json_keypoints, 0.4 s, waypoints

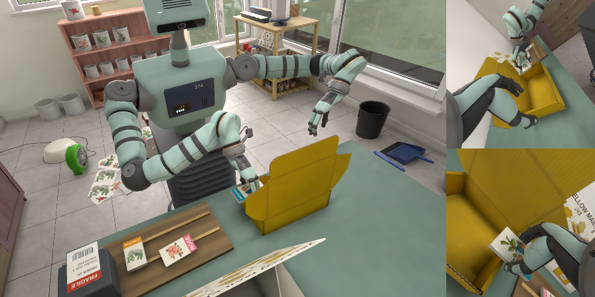R 518 27 898, 0 -1 -100, 100 5 0, 47, tips 13 9 105, 18 68 105, 4 69 105. L 472 300 994, 3 -8 -100, -34 94 -9, 53, tips 13 -7 104, 18 -72 105, 4 -72 105. Base. Camera 1004 -216 1467, -75 27 -60, 41 91 -9
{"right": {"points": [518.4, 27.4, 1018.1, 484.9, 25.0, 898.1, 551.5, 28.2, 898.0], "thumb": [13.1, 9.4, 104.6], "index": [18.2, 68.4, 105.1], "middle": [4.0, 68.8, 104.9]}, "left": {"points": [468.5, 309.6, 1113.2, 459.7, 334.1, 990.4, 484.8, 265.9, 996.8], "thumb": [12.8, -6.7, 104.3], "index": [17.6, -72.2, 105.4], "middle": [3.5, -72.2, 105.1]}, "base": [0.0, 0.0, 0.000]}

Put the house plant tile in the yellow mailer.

{"right": {"points": [519.6, 110.2, 1002.9, 493.4, 110.1, 883.0, 545.1, 110.4, 882.8], "thumb": [15.2, 40.5, 97.0], "index": [17.3, 46.8, 101.0], "middle": [4.2, 56.1, 101.9]}, "left": {"points": [468.2, 310.0, 1113.1, 459.5, 334.3, 990.4, 484.7, 265.8, 996.9], "thumb": [12.9, -6.4, 104.3], "index": [18.1, -72.6, 105.4], "middle": [3.6, -72.4, 105.0]}, "base": [0.1, 0.0, 0.000]}
